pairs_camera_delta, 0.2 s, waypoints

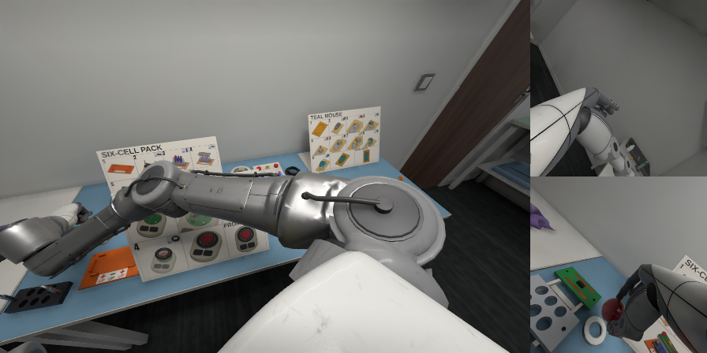R -618 170 609, -9 53 84, -47 -77 43, 26, tips 14 21 134, 17 78 136, 7 48 68, -11 47 60. L -577 158 14, -94 -17 30, 34 -65 68, 104, tips 9 10 133, 25 -112 135, 6 -113 135, -11 -113 131. Base. Head -46 43. Camera 639, 0 -72 -69

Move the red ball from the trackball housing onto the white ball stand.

R: position x=+0 y=+10 z=+13 rotation rx=-0.1 ry=-0.2 rz=+0.6 grip=-16 thumb thumb_x=+1 thumb_y=+14 thumb_z=-2 index index_x=+1 index_y=-15 index_z=-3 middle middle_x=+0 middle_y=-1 middle_z=+0 ring ring_x=+0 ring_y=+0 ring_z=+0 | L: position x=+0 y=+0 z=+0 rotation rx=+0.0 ry=-0.1 rz=+0.1 thumb thumb_x=+0 thumb_y=+0 thumb_z=+0 | base forward=+0 left=+0 turn_left=+0.0 | head pan=+0.1 tilt=+0.0
